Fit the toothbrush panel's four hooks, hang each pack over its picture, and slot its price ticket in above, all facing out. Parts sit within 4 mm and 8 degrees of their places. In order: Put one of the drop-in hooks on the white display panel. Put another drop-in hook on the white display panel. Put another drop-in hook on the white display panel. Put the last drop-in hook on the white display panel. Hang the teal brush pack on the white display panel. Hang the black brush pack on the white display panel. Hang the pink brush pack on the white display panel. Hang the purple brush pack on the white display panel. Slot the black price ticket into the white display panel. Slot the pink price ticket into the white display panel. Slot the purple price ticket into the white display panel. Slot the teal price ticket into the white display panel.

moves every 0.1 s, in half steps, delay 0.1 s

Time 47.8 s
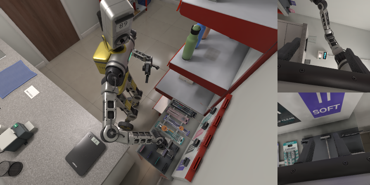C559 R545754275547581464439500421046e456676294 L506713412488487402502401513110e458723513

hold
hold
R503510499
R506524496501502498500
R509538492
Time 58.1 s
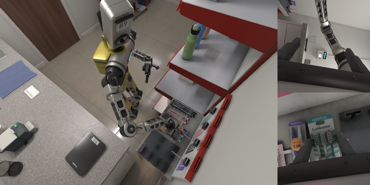C559 R560764312545582465439500421059e476690303 L506713412487487402502401513110e458723513

R497438541478500472500
R498438546476500469500
R496438545476500469500
R499438548478500470500
R502440547478500470500
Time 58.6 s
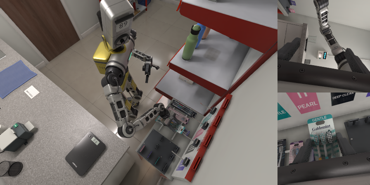C559 R560747324564558450439500421059e475693304 L506713412487487402502401513110e458723513

R507440549476500469500
R514440549476500469500
R524440550476500471500e542520533
R532442550476500471500
R541442549476500469500
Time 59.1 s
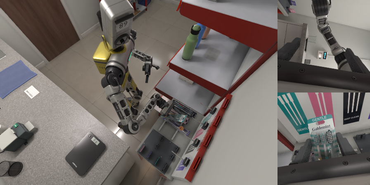C559 R564731337577526441439500421059e483699311 L506713412487487402502401513110e458723513

R541446547476500469500
R543450542476500469500
R541456535476500469500
R540462526476500471500
R537464521476500471500
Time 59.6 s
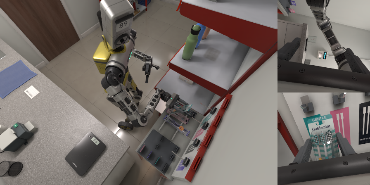C559 R575718347579491439439500421059e495703323 L506713412488487402502401513110e458723513

R536466518476500469500
R535468514478500470500
R535472507480498472500
R538476500481498475500
R535482490485500482500
